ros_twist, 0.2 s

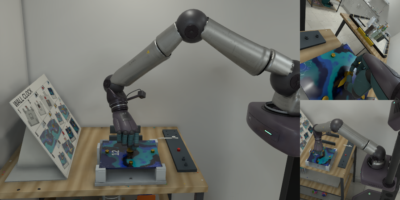R 555 -84 911, 0 0 -100, -38 93 0, 4, tips 18 33 106, 18 60 108, 6 45 63, -10 43 56, -22 42 51. Base. Camera 599 789 1352, -12 -95 -28, -99 11 4

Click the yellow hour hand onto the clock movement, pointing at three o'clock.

twist: {linear: {x: -0.002, y: -0.002, z: -0.007}, angular: {x: 0.00, y: 0.00, z: 0.00}}
gripper: {position: 0.000}
thumb: {thumb_x: 0.000, thumb_y: 0.000, thumb_z: 0.000}
index: {index_x: 0.000, index_y: 0.000, index_z: 0.000}
middle: {middle_x: 0.000, middle_y: 0.000, middle_z: 0.000}
ring: {ring_x: 0.000, ring_y: 0.000, ring_z: 0.000}
little: {little_x: 0.000, little_y: 0.000, little_z: 0.000}
cmd_vel: {linear: {x: 0.000, y: 0.000}, angular: {z: 0.00}}
